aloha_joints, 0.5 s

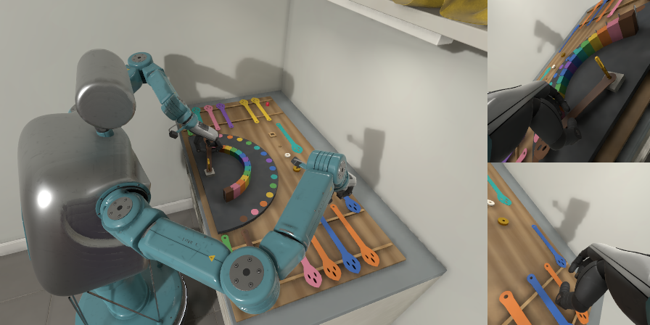R joints 122 68 -89 93 80 -70 27, 629 -403 124, 0 0 -100, 100 0 0, 13, tips 17 27 107, 17 67 108, 6 43 74. L joints 123 38 -101 134 60 -69 73, 476 69 38, 2 3 -100, -86 50 0, 8, tips 18 -30 107, 18 -62 108, 6 -43 70. Torso joints 122. Base. Camera 136 -681 719, 41 62 -67, 84 -55 1
[2.139, 0.668, -1.760, 2.336, 1.054, -1.201, 1.271, 0.09, 0.018, -0.030, 0.107, 0.018, -0.062, 0.108, 0.006, -0.043, 0.070, 2.135, 1.187, -1.552, 1.621, 1.396, -1.223, 0.470, 0.13, 0.017, 0.027, 0.107, 0.017, 0.067, 0.108, 0.006, 0.043, 0.074, 0.122, 0.000, 0.000, 0.000]

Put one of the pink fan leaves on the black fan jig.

[2.146, 0.669, -1.754, 2.335, 1.066, -1.203, 1.267, 0.13, 0.018, -0.028, 0.107, 0.017, -0.067, 0.108, 0.006, -0.043, 0.073, 2.135, 1.187, -1.552, 1.621, 1.396, -1.223, 0.470, 0.13, 0.017, 0.027, 0.107, 0.017, 0.067, 0.108, 0.006, 0.043, 0.074, 0.122, 0.000, 0.000, 0.000]
